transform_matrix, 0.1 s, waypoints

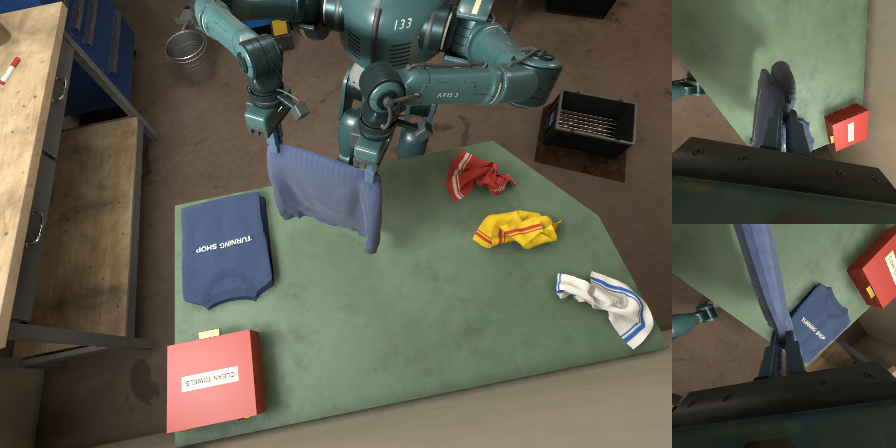R 519 -101 1208, 21 0 -98, 98 -1 21, 7. L 521 126 1209, 21 1 -98, 98 0 21, 7. Base. Camera 876 244 1843, -33 -21 -92, -38 92 -8
right matrix: 0.006 0.978 0.210 0.519 1.000 -0.005 -0.003 -0.101 -0.002 0.210 -0.978 1.208; gripper: 0.007
left matrix: -0.003 0.979 0.206 0.521 1.000 0.001 0.010 0.126 0.009 0.206 -0.978 1.209; gripper: 0.007
base: 0.000 0.000 0.000

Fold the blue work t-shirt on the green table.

right matrix: 0.059 0.974 0.217 0.517 0.998 -0.061 0.002 -0.107 0.016 0.216 -0.976 1.207; gripper: 0.006
left matrix: 0.050 0.971 0.233 0.530 0.999 -0.054 0.008 0.120 0.020 0.232 -0.973 1.208
base: 0.000 0.000 -0.001
